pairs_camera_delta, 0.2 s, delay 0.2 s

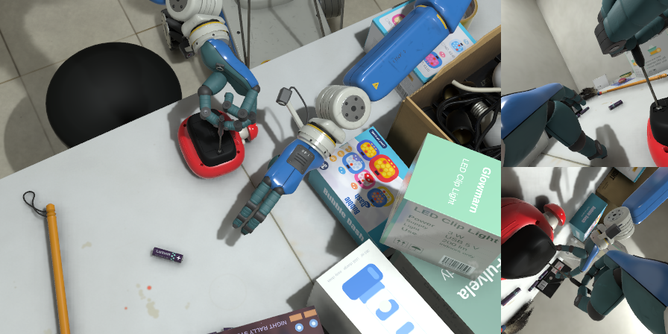R -46 -59 1313, -28 92 -29, 96 27 -5, 0, tips 18 36 107, 19 54 108, 7 44 66. L 0 67 1349, -58 66 49, 25 -43 87, 85, tips 15 3 124, 21 -97 125, 4 -97 125. Base. Camera 1289, 6 -44 -90

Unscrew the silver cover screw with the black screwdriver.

R: position x=+0 y=+2 z=+4 rotation rx=-0.1 ry=-0.2 rz=-0.5 thumb thumb_x=+2 thumb_y=+15 thumb_z=-8 index index_x=+4 index_y=-14 index_z=-10 middle middle_x=+0 middle_y=+0 middle_z=-1 | L: position x=+0 y=+0 z=+0 | base forward=+0 left=+0 turn_left=+0.0
